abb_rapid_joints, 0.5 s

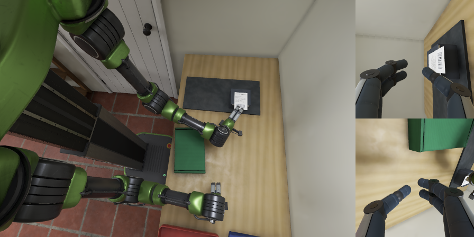R joints 1 6 104 -9 -98 -100, 529 -173 983, 9 51 -85, -20 85 49, 13, tips 0 -15 145, 12 14 147, -12 15 147. L joints -21 13 74 -42 -82 86, 616 240 979, 49 86 -14, -7 -12 -99, 26, tips 0 22 145, 12 -21 146, -12 -21 146. Torso joints 752. Base. Camera 421 -164 1881, -13 33 -93, 99 15 -9
T_ROB_R: MoveAbsJ [1.0,6.5,103.7,-8.6,-98.5,-99.8], vmax, fine, tool0;
T_ROB_R: g_MoveTo 12.5;
T_ROB_R: Set_thumb [0.0,-15.4,145.3];
T_ROB_R: Set_index [11.5,14.0,146.7];
T_ROB_R: Set_middle [-11.5,14.6,146.9];
T_ROB_L: MoveAbsJ [-20.9,13.0,73.6,-42.0,-81.8,86.0], vmax, fine, tool0;
T_ROB_L: g_MoveTo 26.4;
T_ROB_L: Set_thumb [0.0,22.3,145.4];
T_ROB_L: Set_index [11.5,-21.1,146.5];
T_ROB_L: Set_middle [-11.5,-21.3,146.3];
Set_torso [752.4];
Set_base [0.0,0.0,0.0];

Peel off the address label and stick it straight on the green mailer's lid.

T_ROB_R: MoveAbsJ [1.0,6.5,103.6,-8.6,-98.5,-99.8], vmax, fine, tool0;
T_ROB_R: g_MoveTo 13.0;
T_ROB_R: Set_thumb [0.0,-15.6,145.4];
T_ROB_R: Set_index [11.5,14.3,146.9];
T_ROB_R: Set_middle [-11.5,14.4,147.0];
T_ROB_L: MoveAbsJ [-20.0,14.9,63.5,-43.1,-75.1,91.1], vmax, fine, tool0;
T_ROB_L: Set_thumb [0.0,22.6,145.4];
T_ROB_L: Set_index [11.5,-21.2,146.4];
T_ROB_L: Set_middle [-11.5,-20.7,146.2];
Set_base [0.1,0.0,0.0];
